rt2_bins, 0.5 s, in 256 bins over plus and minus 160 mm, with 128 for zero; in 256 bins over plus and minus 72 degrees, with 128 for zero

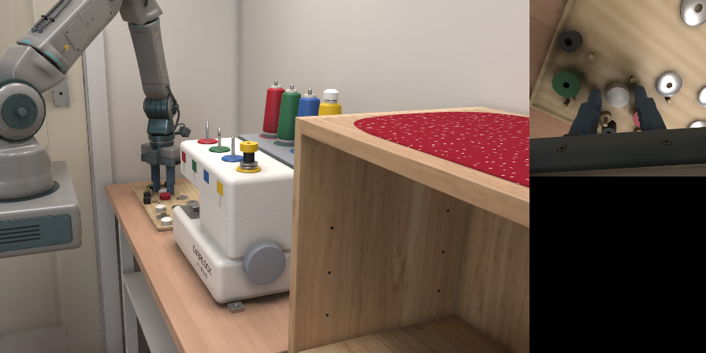R 411 271 726, 0 0 -100, 59 -81 0, 37. Camera 114 -1116 1160, 38 88 -27, 92 -39 2

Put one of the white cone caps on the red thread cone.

0 128 128 134 128 128 128 255
